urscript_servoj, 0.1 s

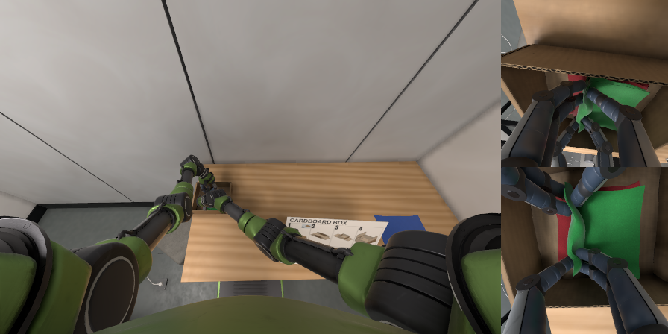R joints -48 26 45 35 -35 111, 474 239 36, 22 5 -97, 0 -100 -5, 0, tips 0 -21 143, 12 -4 144, -12 -4 144. L joints 10 32 37 34 -88 79, 558 252 37, -23 5 -97, 0 -100 -5, 0, tips 0 12 146, 12 -6 146, -12 -4 148. Torso joints 757. Base. Camera 106 2 971, 56 0 -83, -1 -100 0
servoj([-0.8359, 0.4486, 0.7924, 0.6037, -0.6120, 1.9406]) # right
rq_move(255) # right
set_thumb([0.000, -0.021, 0.143]) # right
set_index([0.012, -0.004, 0.144]) # right
set_middle([-0.012, -0.004, 0.144]) # right
servoj([0.1670, 0.5534, 0.6448, 0.5999, -1.5397, 1.3701]) # left
rq_move(255) # left
set_thumb([0.000, 0.012, 0.146]) # left
set_index([0.012, -0.006, 0.146]) # left
set_middle([-0.012, -0.004, 0.148]) # left
set_torso([0.757])
set_base([0.000, 0.000, 0.0000])

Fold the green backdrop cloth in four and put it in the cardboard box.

rq_move(233) # right
set_thumb([0.000, -0.017, 0.146]) # right
set_index([0.012, 0.014, 0.147]) # right
set_middle([-0.012, 0.013, 0.146]) # right
rq_move(238) # left
set_thumb([0.000, 0.015, 0.145]) # left
set_index([0.012, -0.014, 0.147]) # left
set_middle([-0.012, -0.013, 0.146]) # left
